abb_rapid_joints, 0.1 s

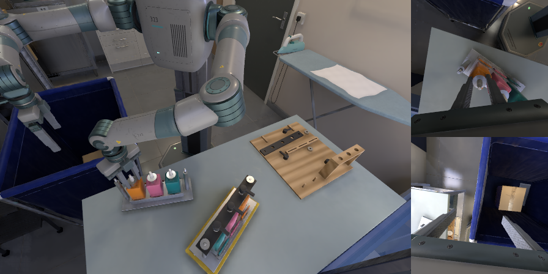R joints 84 57 -91 109 -96 85 -83, 565 -341 229, 0 0 -100, -70 -71 0, 128. L joints 86 14 -107 88 86 -72 -34, 610 13 145, 0 0 -100, -95 33 0, 36. Torso joints 859. Base. Camera 865 381 789, -64 -20 -74, -30 95 1
T_ROB_R: MoveAbsJ [83.5,57.3,-91.3,108.8,-95.7,84.7,-83.4], vmax, fine, tool0;
T_ROB_R: g_MoveTo 128.0;
T_ROB_L: MoveAbsJ [85.7,14.2,-106.9,87.9,86.2,-71.9,-34.1], vmax, fine, tool0;
T_ROB_L: g_MoveTo 35.7;
Set_torso [859.2];
Set_base [0.0,0.0,0.0];

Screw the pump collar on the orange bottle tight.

T_ROB_L: MoveAbsJ [86.2,14.0,-107.7,87.8,86.8,-71.1,-62.3], vmax, fine, tool0;
T_ROB_L: g_MoveTo 32.0;
Set_base [0.1,-0.1,0.0];
